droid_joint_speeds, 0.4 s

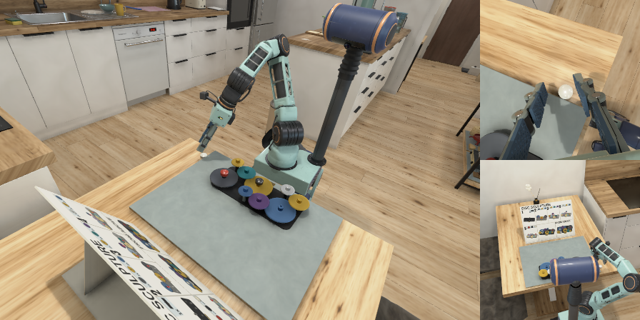R joints -47 -40 -50 131 125 -70 75, 317 -230 829, 25 -36 -90, -85 -53 -2, 45. Torso joints 55. Base. Camera 931 282 1372, -69 -38 -61, -54 84 9

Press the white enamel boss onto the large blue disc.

[-0.04, 0.38, -0.12, -0.16, 0.21, -0.04, 0.55, 0.67, 0.001, 0.000, 0.000, 0.000]
